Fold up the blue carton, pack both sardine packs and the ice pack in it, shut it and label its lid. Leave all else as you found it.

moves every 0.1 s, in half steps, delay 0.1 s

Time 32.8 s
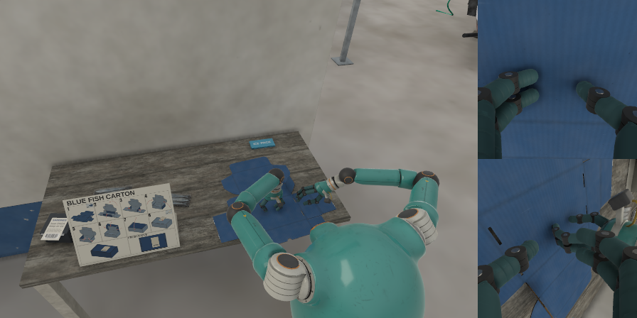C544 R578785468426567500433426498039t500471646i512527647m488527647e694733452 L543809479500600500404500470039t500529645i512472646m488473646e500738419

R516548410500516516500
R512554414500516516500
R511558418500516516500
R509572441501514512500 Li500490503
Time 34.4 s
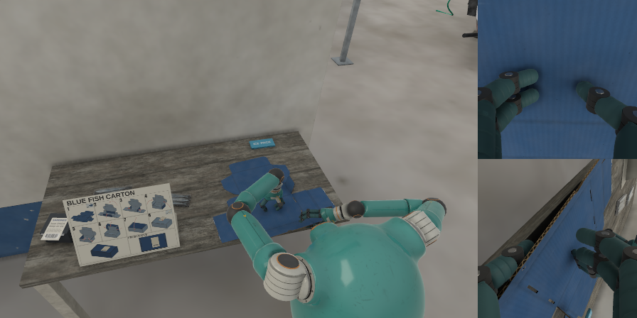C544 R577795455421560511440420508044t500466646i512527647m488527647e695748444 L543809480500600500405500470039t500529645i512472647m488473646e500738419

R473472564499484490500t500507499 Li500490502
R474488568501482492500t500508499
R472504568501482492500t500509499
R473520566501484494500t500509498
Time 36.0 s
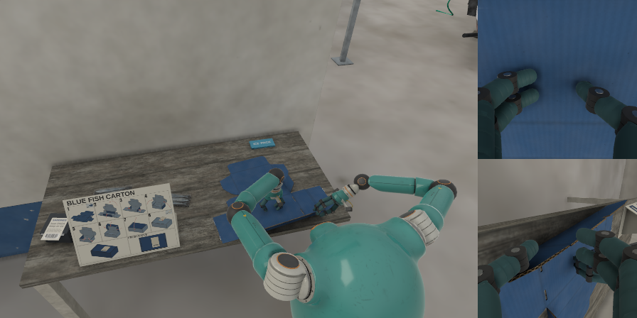C544 R597793463427564475439423479039t500471646i512527647m488527647e702733444 L543809480500600501405500470040t500529645i512471647m488473646e500738419

Li500495502
L499520494498500502500
hold
Lt500501501i500495502
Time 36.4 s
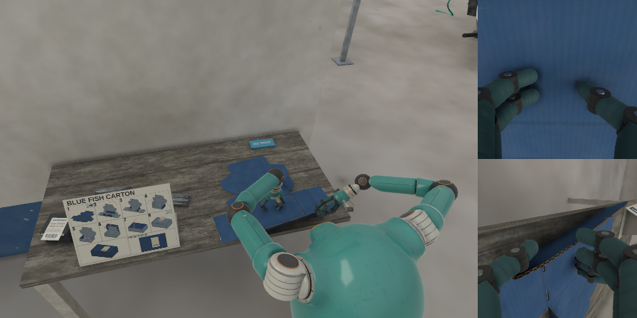C544 R597793462427564475439423479039t500471646i512527647m488527647e702733445 L543809480500600501405501470040t500529645i512471647m488473646e500738419

R500500500 Li500495502
hold
Lt500501501i500496502
hold
Lt500501501
R499500506
R493500529500498500500
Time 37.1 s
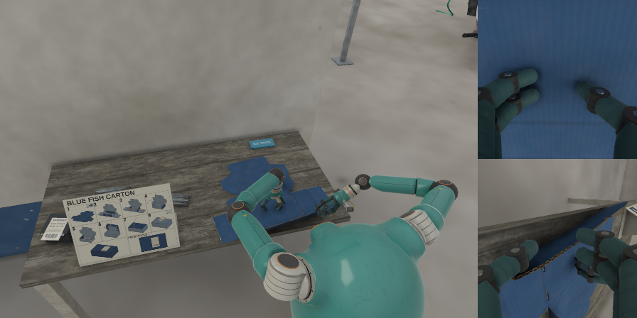C544 R597793463428564475439423479039t500471646i512527647m488527647e702733445 L543809480500600501405500470040t500529646i512471647m488473646e501738419

R488498552500494500500
R477496559 Li500497502
R464496555
R455502546
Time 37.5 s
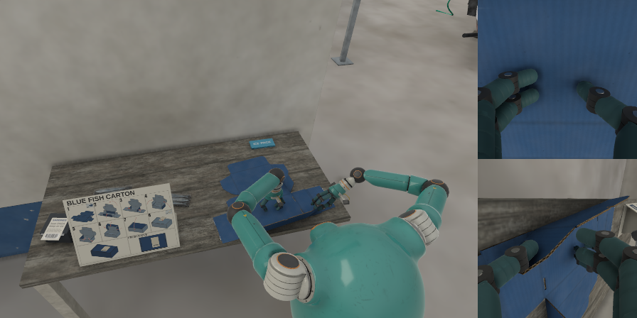C544 R591792475428564473440423477039t500471646i512527647m488527647e695737450 L543809480500600501405500470040t500529646i512472647m488473646e501737419

R446508537 Lt500500501
R440514523e449518532
R437516509
R439516491 Li500497501
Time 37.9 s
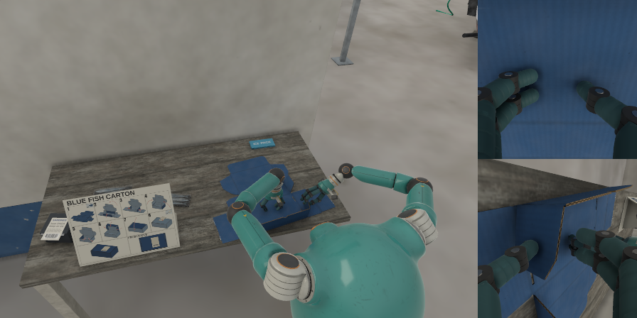C544 R580794479428564473440423477039t500471646i512527647m488527647e684742457 L543809480500600500405500470040t500529646i512472647m488473646e500738419

R443512475
R451514461 Lt500501500
R460516452 Lt500501500i500498501
R473520445t500500499
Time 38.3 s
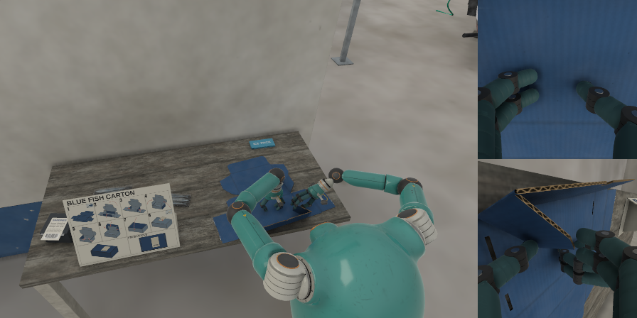C544 R570797471428564473440423477040t500471646i512527647m488527647e678745458 L543809480500600500405500470040t500529646i512471647m488473646e500738419

R486516453e502502498
R500494502 Lt500499500
R508474553 Lt500499500
R517472575500500496500
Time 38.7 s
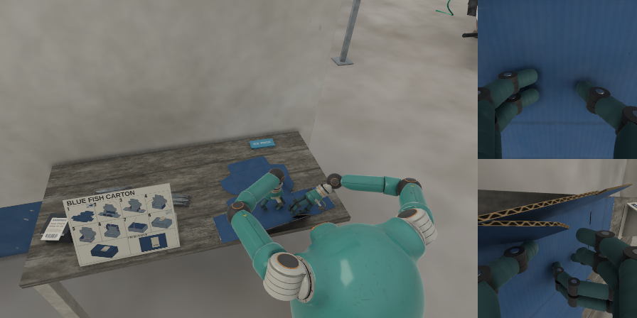C544 R569796471428564473440423477039t500471645i512527647m488527647e678744459 L543809480500600501405500470040t500529646i512471647m488473646e500738419

R519478578501500494500t500500501 L495516493498498500500i500499501
R512482581505500489500 L485498490498494500500
R498492573506500483500 L466480488500492498500
R483502540509500477500 L437464493508494481500t500501500i500501500
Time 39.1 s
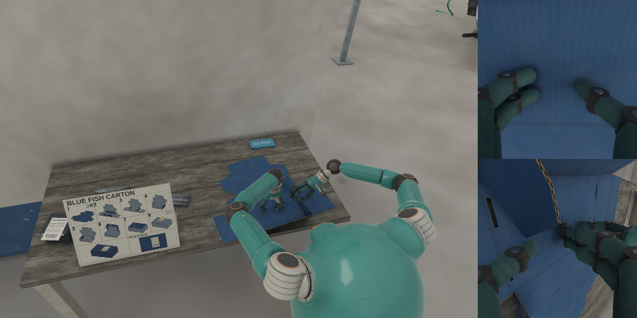C544 R571793489435572476433431474039t500471646i512527647m488527647e672740463 L538806479503600501406503466040t500528646i512470647m488473646e496737418

R472512505511500471500e449464526 L415460498514498466500i500502499
R469518492512500466500e447464526 L405464497515498460500
R469518494512500466500e440470523 L407470501517498458500
R471524491512502466500 L410490503517492460500
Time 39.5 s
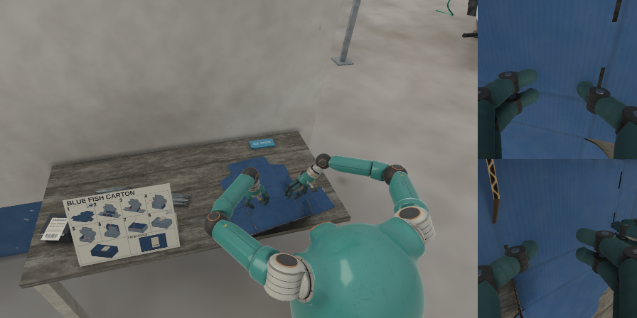C544 R566796488452586481420448470039t500471646i512527647m488527647e660734469 L521799478529595511411531466040t500529646i512472647m488473646e477738402

R471518493512502468500 L412500508520484463500
R471520491512500468500 L414512508520480463500
R469520492512500466500 L416516508520478463500
R469520492512500466500 L417516510520478465500
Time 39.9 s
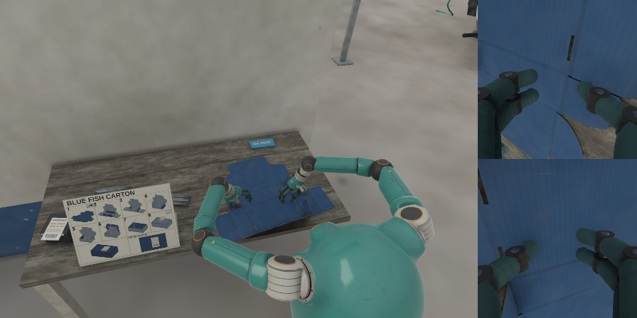C544 R559801487477597491409476466039t500471646i512527647m488527647e644730472 L501799481553578533432562462040t500529646i512472646m488473646e469745389

R469520492512500466500 L419518510520478467500
R469520494512500468500 L421518509520478465500
R473520493511500471500 L428518508518480468500
R485520496506500483500 L460520505512486482500
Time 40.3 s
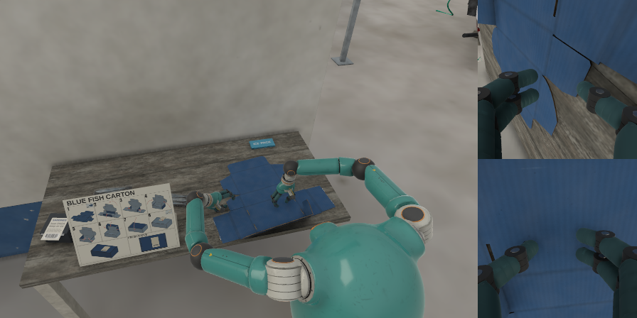C544 R553805485499600499406499465039t500471646i512527647m488527647e625728470 L485802484563558552455581463040t500529646i512472646m488473646e470753384

R496520498 L492520503
R502522500 L506520501500500500500
R502522498500500500500 L504518502
R500514498
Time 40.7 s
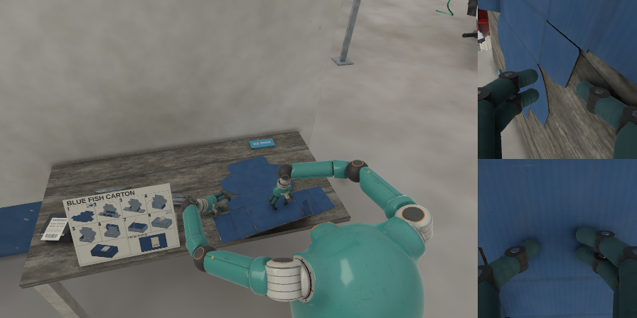C544 R553808486500600500406500465039t500471646i512527646m488527647e623730469 L485805484563557553456582463038t500527645i512472646m488473646e472755384

L502508500
Lt500503501
Lt500504501
R500510500i500502501m500502501 L504506502t500505501
R500514500 L511504505
R500520500 L517502508t500506502
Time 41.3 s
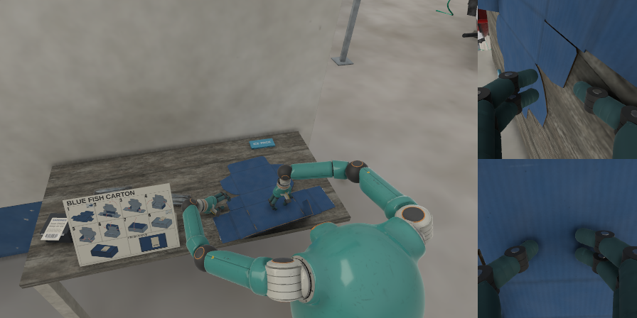C544 R553808485500600500406500465039t500471646i512526646m488526646e623730469 L486805485562557553456582463037t500526645i512472646m488473646e472755385

Ri500503501m500503501 L520502512t500507502
R502520500t500501500 L520502512
Ri500504501m500504501 L519502510t500506501
L519504508t500506501
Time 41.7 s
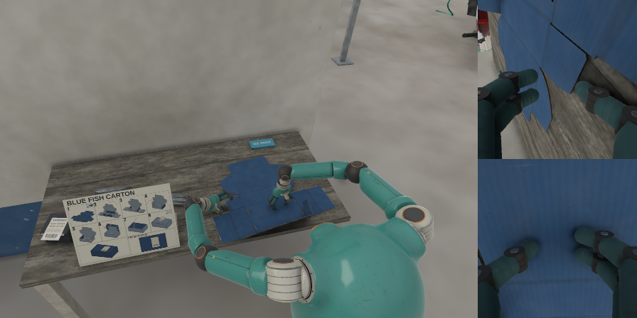C544 R553808485499600500406500465039t500470645i512526646m488526646e622730469 L489805486562557553456582463039t500528646i512472646m488473646e473756385

Ri500505502m500505501 L517504508e498498502
Rt500502500 L517502508
L517496508
Ri500506502m500505501 L519490506
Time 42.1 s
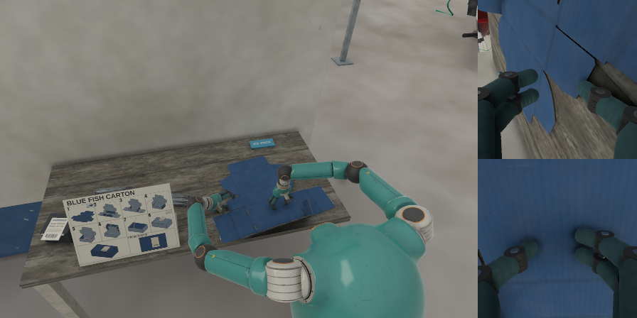C544 R553808485500600500406500465039t500470645i512526646m488526646e622730469 L491804487562558553455581463043t500532646i512472646m488473646e472755385

Rm500506502 L519484506t500501501
L519480506t500497500
Ri500506502 L519476508t500493499
Rt500502500i500507502m500506502 L519476508t500490499
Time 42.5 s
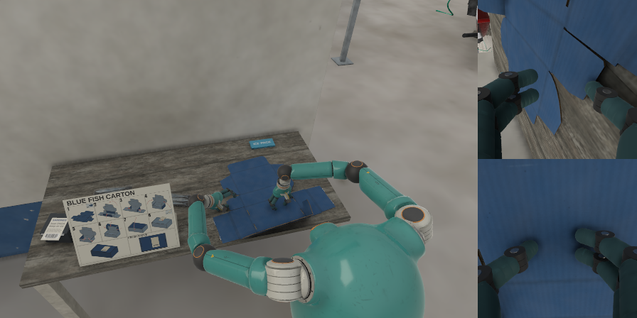C544 R553808486500600500406500465039t500471645i512526646m488526646e623730469 L492801487561559553455581463049t500539647i512472646m488473646e471753384

Rm500507502 L525474509t500489499
L532472512t500488499
Ri500508503 L538472514t500488498
Rt500502500m500508502 L538478512t500491499
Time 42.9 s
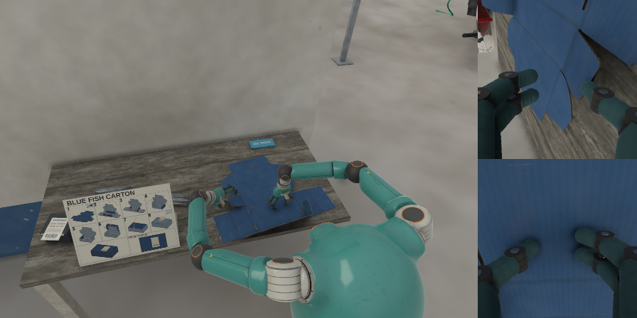C544 R553808486499600500406500465038t500471645i512526646m488526646e623730469 L495794489561559553455581463040t500530645i512472646m488473646e470751384

L538482514
L527484511498502500500
Ri500509503m500508502 L496490500489502509500t500504501
L463500490484500518500t500505501
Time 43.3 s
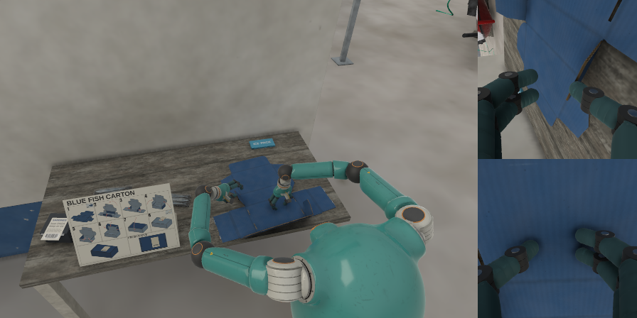C544 R553808486499600500406499465038t500472645i512527646m488527646e623730469 L500790490560562550452578460034t500523645i512472646m488473646e469749386

Rm500508502 L450524488488498516500t500505501
L454552485493500509500t500504501e500500500
L471572491496500502500e511516505
Ri500509502 L486572498t500502500
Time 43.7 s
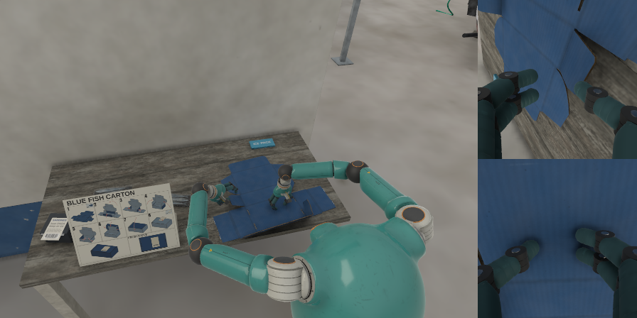C544 R553808486499600500406499465038t500472645i512527647m488528647e623730469 L491799487555569546446572456038t500528646i512472646m488473646e469748387

Ri500510502 L496546500
L498514502
Rt500500501
hold
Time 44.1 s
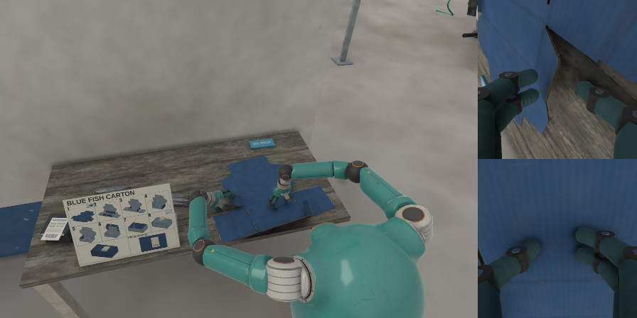C544 R553808486499600500406499465038t500473646i512528647m488528647e623730469 L490805487555569547447572456040t500529645i512472646m488473646e471750387

Rt500499500
Rt500498500
L498504502
L498504504
Rt500498501
L498502502
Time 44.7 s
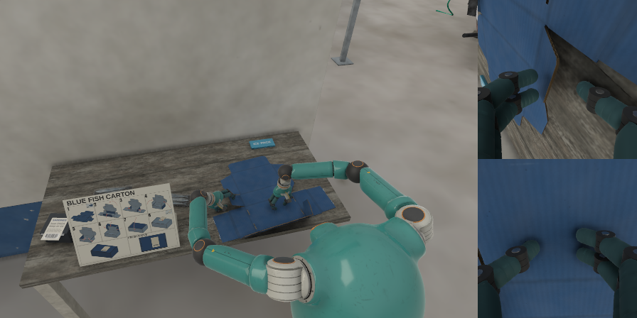C544 R553808486499600500406499465038t500472645i512527646m488528647e623730469 L490805487555569546447572456040t500529645i512472646m488473646e471750388

Rt500497501i500510503
hold
L507502505
Ri500511502 L521502512
Rt500497500 L532502516500502500500
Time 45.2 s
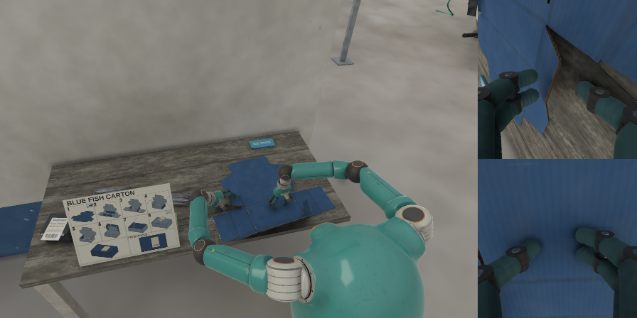C544 R553808486499600500406499465039t500472646i512527647m488528647e623730469 L492805488555569547447572456040t500529645i512472646m488473646e472750388

L532502518
Rt500496500m500506501 L534488518496504504500
L541468519491506511500
Ri500512502 L545458519487510514500
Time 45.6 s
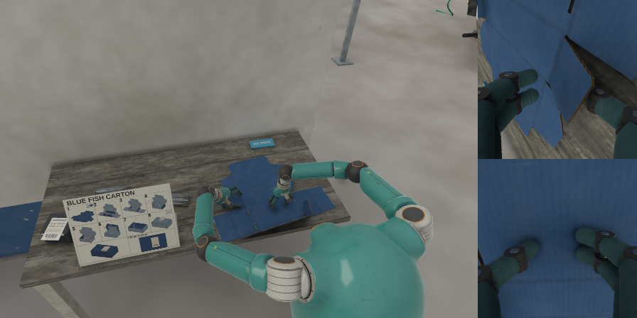C544 R553808486499600500406499465040t500470645i512527646m488528647e623730469 L500802492553573543442568455040t500529645i512472646m488473646e473748393

Rt500498501 L551460520489516513500
L559474521491520511500
Rt500502500i500501501m500499500 L563486523493520509500
Rt500506499i500496500m500495500 L563500523496518504500t500498500
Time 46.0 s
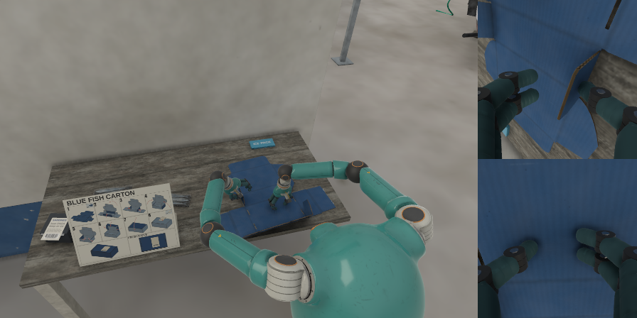C544 R553808486499600500406499465041t500470645i512527646m488528646e623730469 L512795495551580531431560460041t500531646i512472646m488473646e479742403

Rt500508498i500495499m500494499 L561514521498514500500
L552536518500510498500t500497500
Rt500505499i500498500 L538552514502506496500
Rt500501501i500500501m500499501 L517524506502504498500e515504508
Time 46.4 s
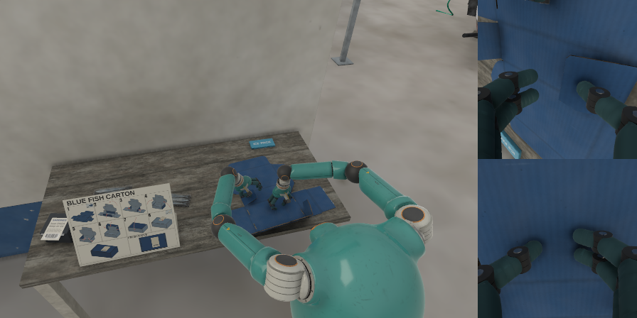C544 R552809485499600500406499465031t500476644i512524645m488525645e622731469 L524801499555580526428561466039t500528646i512472646m488473646e489745410

Rt500499501i500501501m500500501 L494466499500502502500
Rt500498501i500502501 L480426486
Rt500497501m500501501 L484426468
Rt500496501i500502501 L490438453t500501500
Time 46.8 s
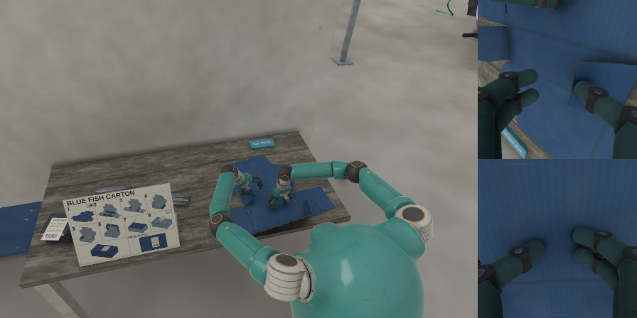C544 R552809485499600500406499465031t500476644i512524645m488525646e622730469 L522790495554580526427560466038t500528646i512472646m488473646e481739406

L497444442500502496500
Ri500503501 L500462452501504494500
L499486478
Rt500496501m500502501 L500500498
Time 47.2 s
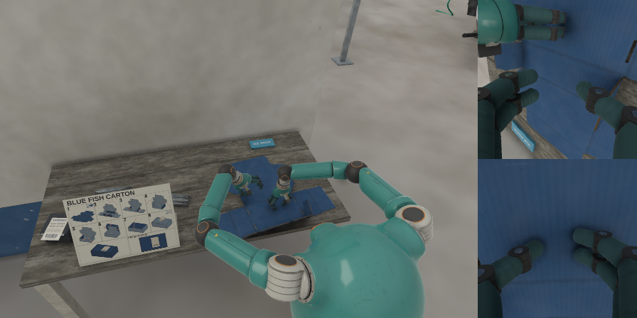C544 R552809485499600500406499465032t500476644i512524645m488525646e623731469 L521782486556579526428562468039t500529646i512472646m488473646e473738398

L500502502498500500500
hold
hold
L498502496
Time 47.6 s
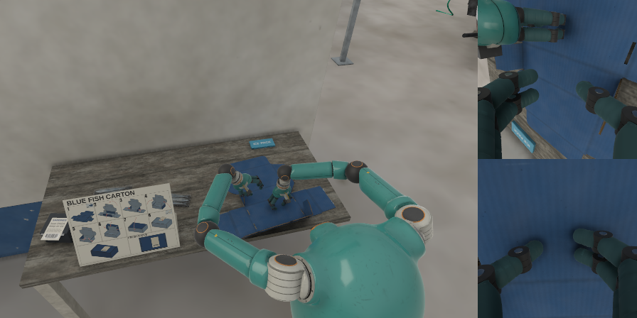C544 R552809485499600500406499465032t500476644i512524645m488525646e623731469 L521782486556579525428561467039t500529646i512472646m488473646e473738398

L485500461503504494500
L473498425505508487500e449510423
L467496405506508485500
L467496405506508485500
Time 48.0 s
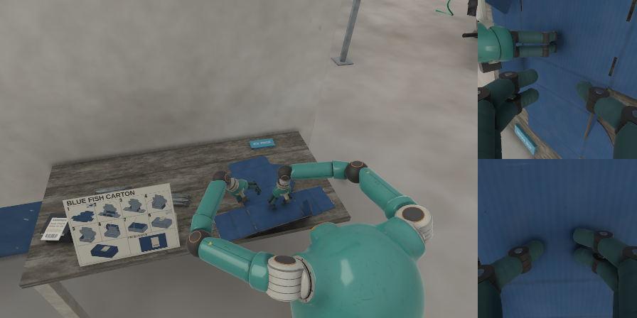C544 R552809485499600500406499465032t500476644i512524645m488526646e623731469 L517781472562574526431567472039t500529646i512472646m488473646e464740384

L468498403504510485500
L473500405505508487500
L476504402503506490500
L482508401
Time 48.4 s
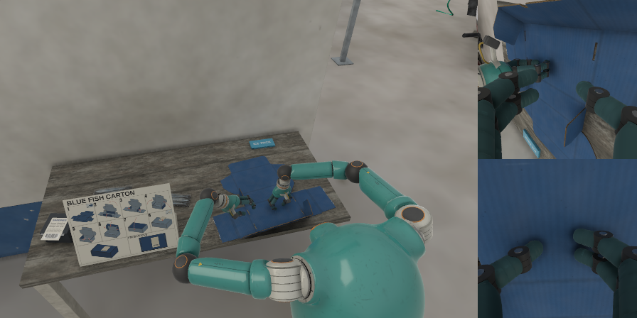C544 R552809485499600500406499465032t500476644i512524645m488526646e623731469 L510780448570566525437575479039t500529646i512472646m488473646e456741362

L486514401500502496500e481476404
L491522406500500496500e487474407
L507540419500500496500e497488424
L523558441
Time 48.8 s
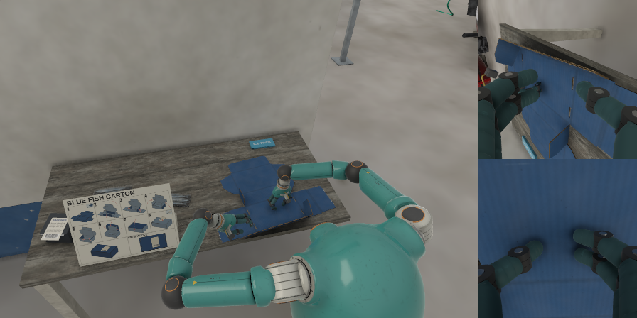C544 R552809485499600500406499465032t500476644i512524645m488526646e623731469 L510785430572565525439576479039t500529646i512472646m488473646e454736342

L535564492
L539558540
L521526562
L499496563
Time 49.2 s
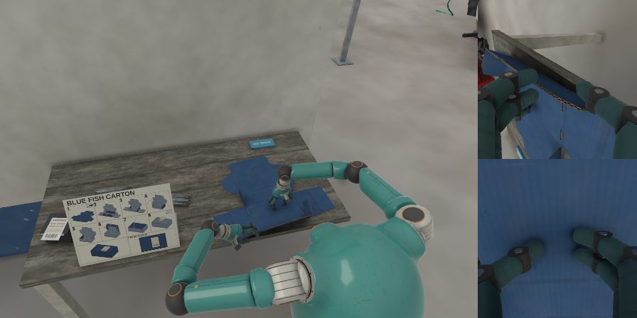C544 R552809485499600500406499465032t500476644i512524645m488526646e623730469 L516795436572564525439577479039t500529646i512472646m488473646e457745348

L491486563
L496488565
L506496566
L517504562
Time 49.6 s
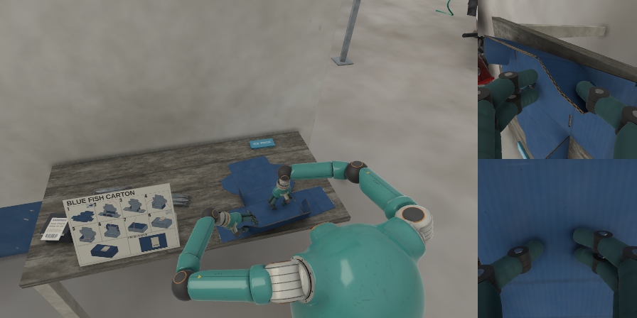C544 R552809485499600500406499465032t500476644i512524645m488526646e622730469 L516793449572565525439576479039t500529646i512472646m488473646e459748360

L529510557e519512556
L540512548e518512548
L550514534e519516538
L559516521e517518526
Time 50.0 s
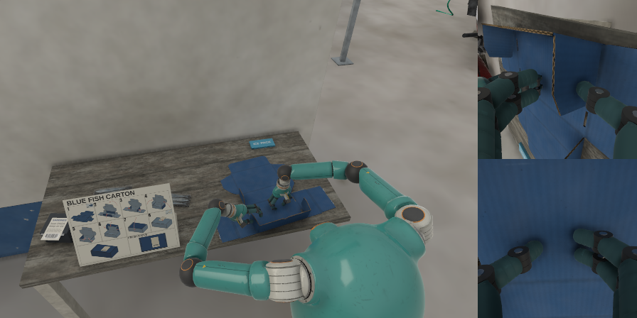C544 R552809485499600500406499465032t500476644i512524645m488526646e623731469 L526796458572565525439576479039t500529646i512472646m488473646e463751371

L563516505e514516514
L561518489e510516503
L554524476e507516491
L541522473e505514487
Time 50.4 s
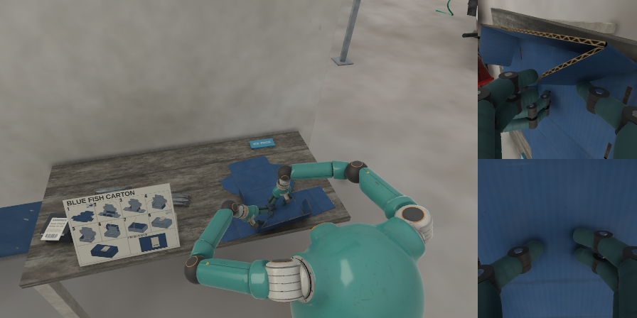C544 R552809485499600500406499465032t500476644i512524645m488526646e623731469 L538800455572565525439576479039t500529646i512472646m488473646e466754372

L502496500t500501500e498498498
L458470533e494482515
L427466543e492478515
L416476536e493480511
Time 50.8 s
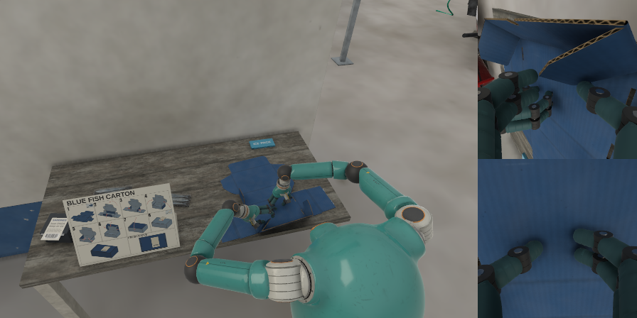C544 R552809485499600500406499465032t500476644i512524645m488526646e623731469 L530796459572565525439576479040t500529646i512472646m488473646e465752374

L411486531e495484509
L409492527t500499500e497486506
L408502507502498498500e493490491
L410504486504494496500
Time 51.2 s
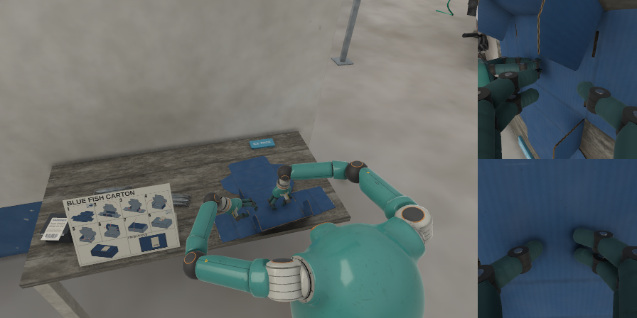C544 R552809485499600500406499465032t500476644i512524645m488526646e623731469 L511793464573564526440577479040t500529646i512472646m488473646e464749374

L410508468501492494500
L413510462501492492500
L413510462503492494500
L413514462503492494500
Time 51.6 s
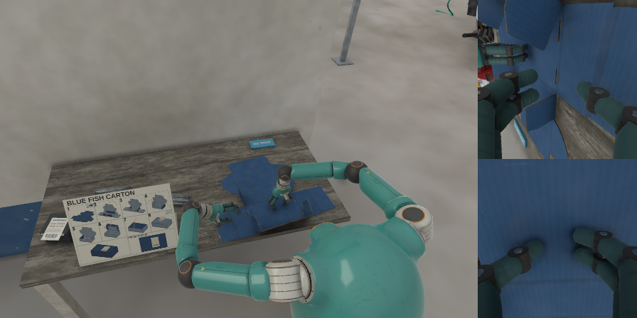C544 R552809485499600500406499465032t500476644i512524645m488526646e623731469 L492795456574559531445580477039t500529646i512472646m488473646e461749365

L415522466e494498483
L424530473e498498500
L454522485
L485510496
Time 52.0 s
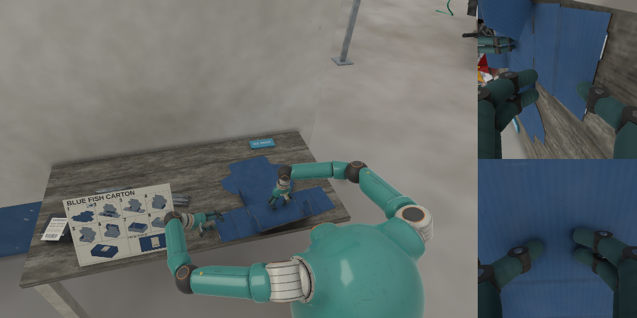C544 R552809485499600500406499465032t500476644i512524645m488526646e623731469 L476800450575557534447582477039t500529646i512472646m488473646e460749363

hold
hold
hold
L502512502
L504524502
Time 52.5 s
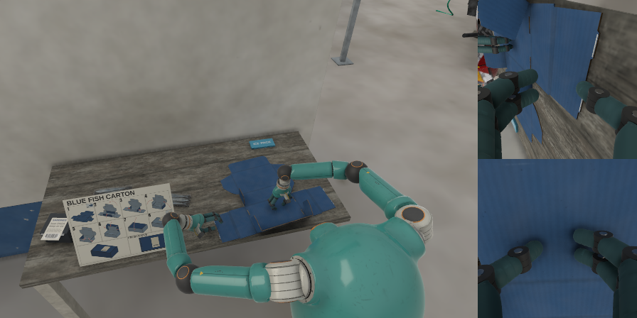C544 R552809485499600500406499465032t500476644i512524645m488526646e623731469 L477800450575558533447582477039t500529646i512472646m488473646e460750363

L504530502
L504526502
L510516503
L517506506
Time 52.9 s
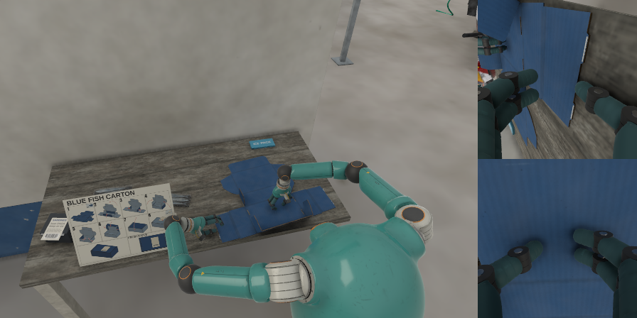C544 R552809485499600500406499465032t500476644i512524645m488526646e623731469 L478805450575558534447582477037t500526645i512472646m488473646e462752364

L521504508t500503501
L519502508t500504501
L517492506t500504501
L517480506
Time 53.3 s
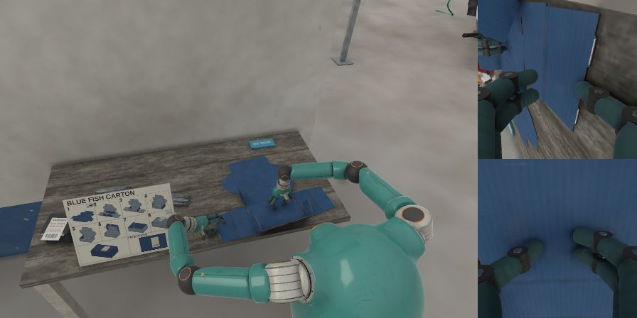C544 R552809486499600500406499465033t500475644i512524645m488525645e623731469 L481804451574559533446581477042t500532646i512472646m488473646e461752363

L515472506
L517470506
L523468509496500502500t500495499
L528468513493500511500t500493499e486470500
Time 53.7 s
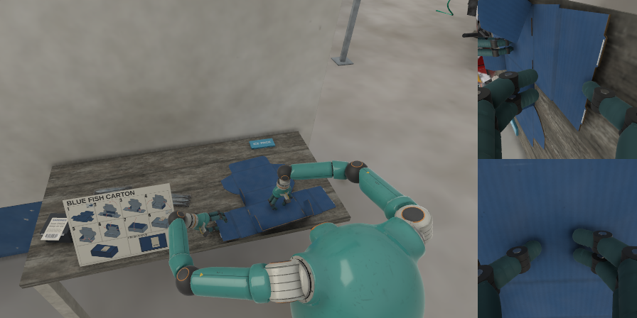C544 R553809486499600500406500465033t500474644i512523645m488524645e623730469 L483798451573560533445580475046t500536646i512472646m488473646e460749362

L534466514494500517500t500491499
L538470516492500519500t500490499
L540474517490502521500t500489499
L545480519488502521500t500489499
